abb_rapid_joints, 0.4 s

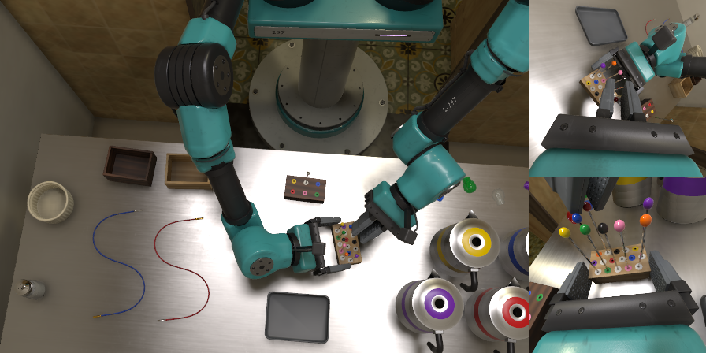R joints 5 64 87 -126 -64 -145, 691 -21 33, -18 92 -34, 98 19 0, 90. L joints -12 44 117 -47 -25 -150, 675 18 118, 50 -66 -56, -56 -74 37, 14. Camera 877 -163 1230, -27 -2 -96, -4 100 -1
T_ROB_R: MoveAbsJ [5.3,64.2,86.8,-125.9,-64.1,-144.7], vmax, fine, tool0;
T_ROB_R: g_MoveTo 89.6;
T_ROB_L: MoveAbsJ [-11.8,43.7,116.9,-47.2,-25.5,-149.6], vmax, fine, tool0;
T_ROB_L: g_MoveTo 14.1;

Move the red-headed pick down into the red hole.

T_ROB_R: g_MoveTo 82.0;
T_ROB_L: MoveAbsJ [-11.9,43.8,116.8,-47.2,-25.5,-149.7], vmax, fine, tool0;
T_ROB_L: g_MoveTo 11.1;
